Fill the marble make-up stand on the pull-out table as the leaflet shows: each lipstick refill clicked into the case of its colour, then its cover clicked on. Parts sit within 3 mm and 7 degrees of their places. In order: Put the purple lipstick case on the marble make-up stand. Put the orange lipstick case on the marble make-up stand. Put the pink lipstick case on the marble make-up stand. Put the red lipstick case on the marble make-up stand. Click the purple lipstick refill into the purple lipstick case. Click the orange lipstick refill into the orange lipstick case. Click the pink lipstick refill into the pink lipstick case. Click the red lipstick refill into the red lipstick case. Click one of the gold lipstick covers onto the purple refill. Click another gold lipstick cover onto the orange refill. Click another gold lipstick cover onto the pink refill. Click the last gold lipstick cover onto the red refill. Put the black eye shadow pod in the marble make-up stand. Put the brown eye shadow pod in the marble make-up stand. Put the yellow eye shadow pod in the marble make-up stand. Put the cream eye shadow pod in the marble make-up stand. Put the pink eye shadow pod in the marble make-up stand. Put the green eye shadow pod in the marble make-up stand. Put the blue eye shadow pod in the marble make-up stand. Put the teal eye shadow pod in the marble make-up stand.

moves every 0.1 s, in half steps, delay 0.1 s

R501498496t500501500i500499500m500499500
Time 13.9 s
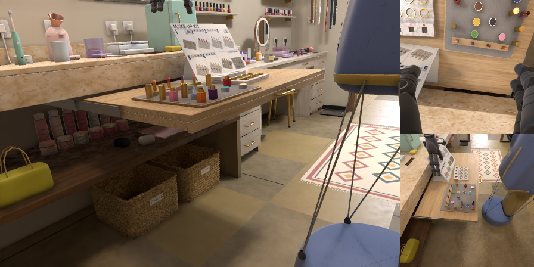C518 R478468527500600500442500418152t500408677i515590678m485590678e579364573

R506506481500494500500t500509500i500491500m500491500
R515520456498482499500t500512500i500488500m500488500
R524532436496472501500t500511499i500489499m500489499
R527538427496468501500t500508499i500490499m500490499
R528540425496466501500t500507500i500489500m500489500e483512494
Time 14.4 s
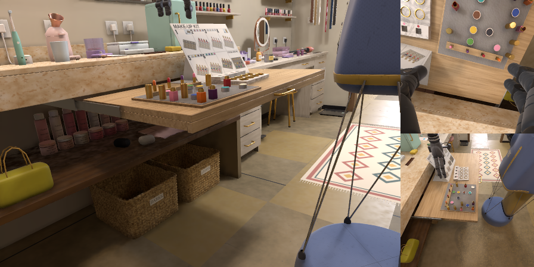C518 R482475516501600498458498409131t500422676i515576678m485576678e577367573

R526540422496464501500t500506500i500488500m500488500
R526540422494464500500t500506500i500488500m500488500
R528540425494464498500t500507500i500488500m500488500
R527540427494464498500t500508500i500488500m500488500
R527538427494464498500t500508500i500488500m500488500e473516480
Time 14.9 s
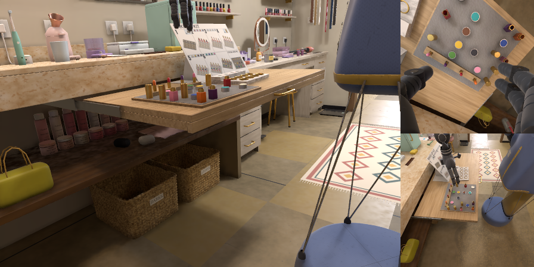C518 R490487496503600494491494401103t500432677i515558678m485558678e571370570

R526538429494466498500t500509500i500488500m500488500e472514476
R524540428494466498500t500509500i500488500m500488500
R525542426495464496500t500510500i500488500m500488500
R527544427495464496500t500510500i500488500m500488500
R527546427497466497500t500510500i500488500m500488500
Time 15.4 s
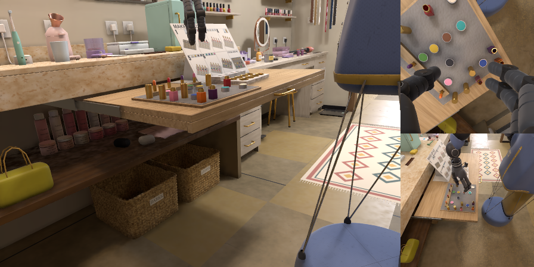C518 R497499476508599492525490404071t500446677i515540678m485540678e562374561

R525546426496466499500t500511500i500488500m500488500e465520454
R524550428497466497500t500512500i500488500m500488500e465520452
R525552432497468497500t500512500i500495500m500495500e463526454
R521548446497476497500t500512500i500495500m500495500e467528466
R514540465t500512500e475526481
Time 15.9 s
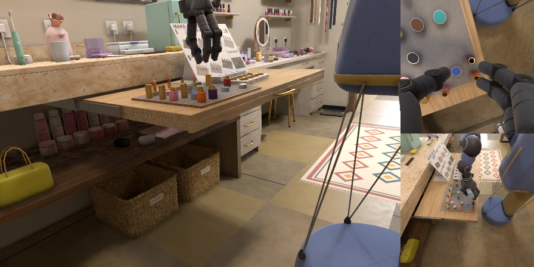C518 R504513459514599493552487415041t500464677i515527678m485527678e553380547

R508524484t500503499i500497499m500497499
R504510495t500510496i500490497m500490497
Rt500502500i500499500m500499500
Rt500511497i500493498m500493498
Rt500499502i500505502m500505502
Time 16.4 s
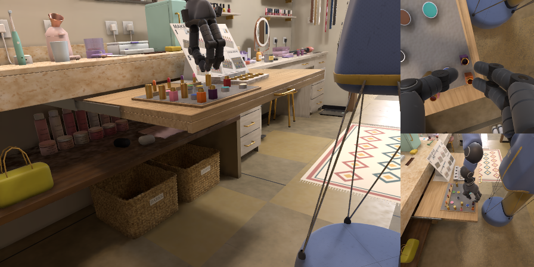C518 R505516457514599492552486416024t500474675i515520677m485520677e551382546

Rt500503500i500499500m500499500
Rt500497502i500505501m500505501
R503496497i500503501m500503501
hold
hold
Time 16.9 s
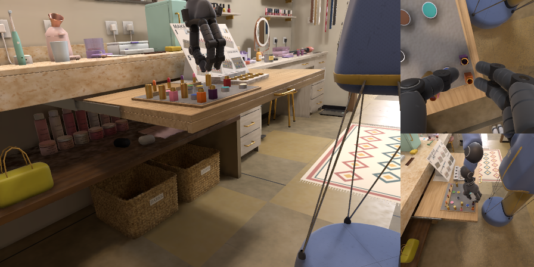C518 R505516457514599492552486416027t500474676i515524678m485524678e551382546

R501502498
R502526501
R504550501500502500500
R504562501
R502560501e478538501
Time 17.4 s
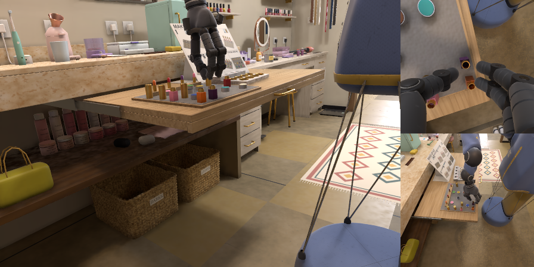C518 R505525457514599492551486415028t500474676i515524678m485524678e548388547

R503548499e484528497
R503532499
R501514498
hold
hold
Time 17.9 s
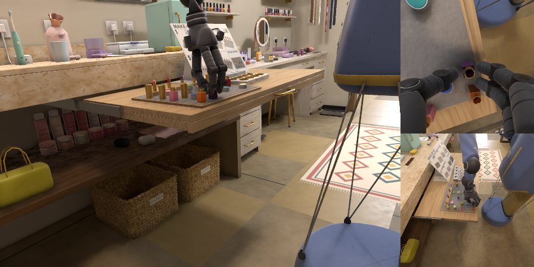C518 R505533457514599492551486415028t500474676i515524678m485524678e545392546

hold
Rt500504500i500494500m500494500
hold
Rt500504500i500494500m500494500
Rt500504501i500494500m500494500
Rt500504501i500494500m500494500
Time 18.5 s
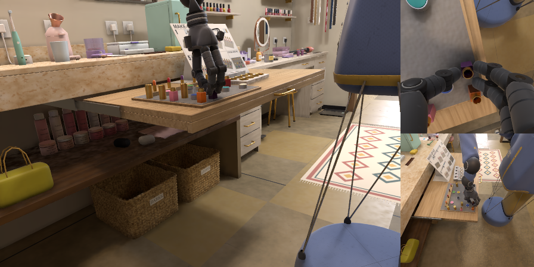C518 R505533457514599492551486415015t500479677i515517679m485517678e545392546

Rt500505500i500494500m500494500
Rt500500499i500499499m500494499
Rm500494500
Rm500494500
Rt500512496i500490497m500494497
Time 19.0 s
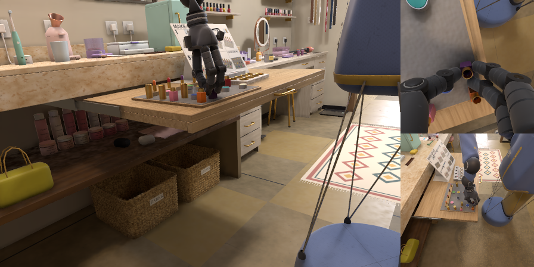C518 R505533457514599492551486415011t500479677i515517678m485508678e545392546

Rt500522491i500482493m500488493
Rt500528487i500476490m500484490
Rt500524488i500475489m500488493
Rt500522489i500472487m500494497
Rt500519490i500471487
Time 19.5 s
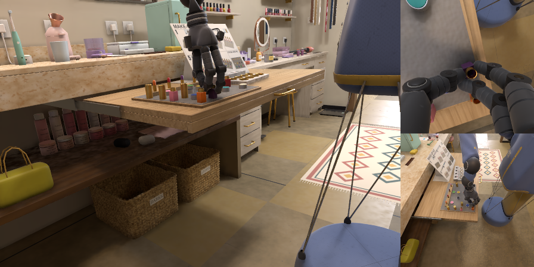C518 R505533457514599492551486415000t500486675i515519679m485495670e545392546

Rt500519491
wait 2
R503466499
R502434501
R503422505
R506432515e531458515
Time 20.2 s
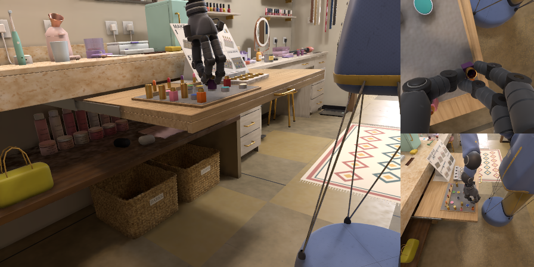C518 R506521458513599492551486415000t500486675i515519679m485495670e549386548

R512448544e537462536
R521466575e541474560
R527482596499500497500e544484576
R530494605e547488579
R529500607501500498500i500470486
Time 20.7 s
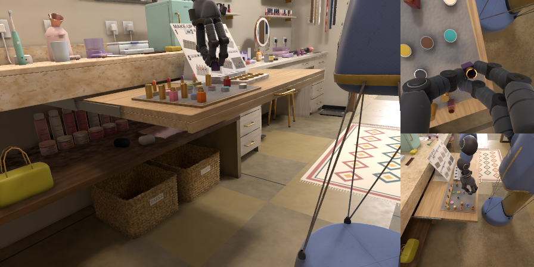C518 R511515481514599491551485415000t500486675i515519679m485495670e561378564

R530500605501498496500
R530502605
R530502605e552492564
R530502605e555490557
R529500607503500497500e555494557
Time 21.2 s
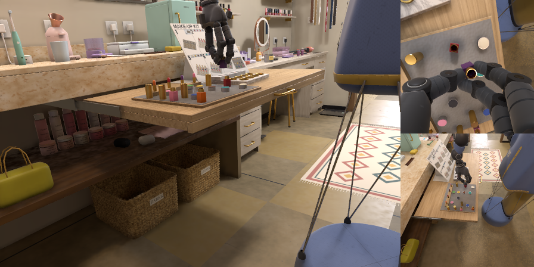C518 R518515508515598491552484416000t500486675i515519679m485495670e576376584

R530502605e552498553
R528502604501498498500e553496550
R528502604501498498500e555498548
R530502605t500518492e554500546
R530502605503500497500e553500543
